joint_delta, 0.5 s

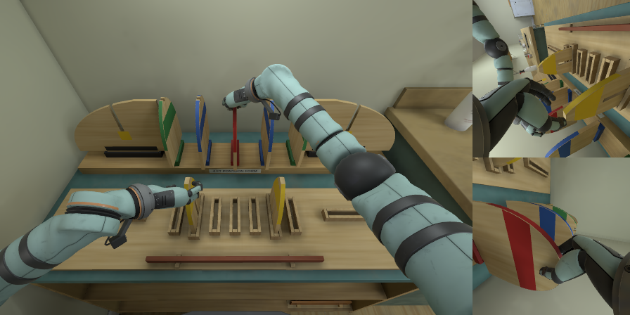R joints 73 13 -26 47 80 -64 -70, 703 8 266, 70 5 -71, -11 99 -3, 6, tips 14 29 104, 19 48 107, 4 47 106. L joints 20 51 -28 141 52 -65 -24, 411 129 230, 80 1 -60, 0 100 1, 37, tips 13 -15 104, 18 -64 105, 3 -64 105. Torso joints 282. Base. Head 0 42. Camera 121 1 650, 68 0 -73, 0 -100 0

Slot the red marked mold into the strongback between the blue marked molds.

R501499500497500500499506t500497500i500503500m500503500 L501500500500501500500501t500501500i500500500m500500500 B500500500
